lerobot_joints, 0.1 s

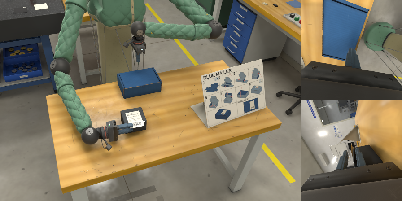R joints 45 31 -41 54 140 -76 -8, 944 -240 75, 9 100 1, 0 1 -100, 24. L joints 68 26 -81 126 73 -101 6, 528 -45 178, 1 0 -100, -100 0 -1, 0. Torso joints 719. Base. Camera 1864 -550 1177, -67 30 -68, 38 92 4
{"right_j1.pos": 44.8, "right_j2.pos": 30.5, "right_j3.pos": -40.9, "right_j4.pos": 53.9, "right_j5.pos": 139.6, "right_j6.pos": -76.2, "right_j7.pos": -7.8, "right_grip.pos": 21, "left_j1.pos": 68.4, "left_j2.pos": 26.5, "left_j3.pos": -80.9, "left_j4.pos": 126.3, "left_j5.pos": 72.8, "left_j6.pos": -100.5, "left_j7.pos": 6.5, "left_grip.pos": 0, "t1.pos": 718.9, "forward.pos": 0.0, "left.pos": 0.0, "turn_left.pos": 0.0}

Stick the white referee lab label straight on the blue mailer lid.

{"right_j1.pos": 44.9, "right_j2.pos": 30.5, "right_j3.pos": -40.9, "right_j4.pos": 53.8, "right_j5.pos": 139.6, "right_j6.pos": -76.2, "right_j7.pos": -7.8, "right_grip.pos": 0, "left_j1.pos": 68.4, "left_j2.pos": 26.5, "left_j3.pos": -80.9, "left_j4.pos": 126.3, "left_j5.pos": 72.8, "left_j6.pos": -100.5, "left_j7.pos": 6.5, "left_grip.pos": 0, "t1.pos": 718.9, "forward.pos": 0.0, "left.pos": 0.1, "turn_left.pos": 0.0}
